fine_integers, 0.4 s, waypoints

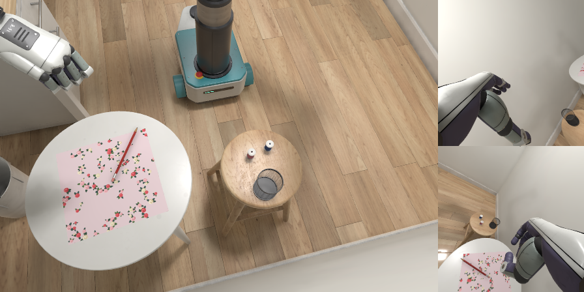R 568 -409 949, 1 2 -100, 49 87 2, 5, tips 18 31 104, 18 65 105, 7 37 86, -9 31 78, -19 32 70. L 560 201 1091, 32 -13 -94, -87 36 -34, 93, tips 15 10 122, 21 -103 119, 4 -105 123, -13 -106 119, -28 -102 98. Camera 937 -234 1387, -38 12 -92, 23 97 3
56831,-40946,94921,7968,30350,296,496,1764,3063,10416,1787,6467,10527,653,3651,8649,-866,3106,7817,-1850,3194,7043,56014,20059,109056,-16175,24292,-4306,9310,1499,968,12203,2127,-10340,11906,401,-10492,12290,-1256,-10561,11937,-2837,-10150,9842

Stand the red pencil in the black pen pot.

56951,-40873,83603,8004,30440,223,470,1770,3054,10417,1771,6494,10538,634,3615,8607,-873,3075,7815,-1815,3225,7131,56134,20068,97795,-16225,24367,-4245,9310,1498,967,12204,2127,-10340,11906,401,-10492,12290,-1256,-10562,11937,-2838,-10150,9843
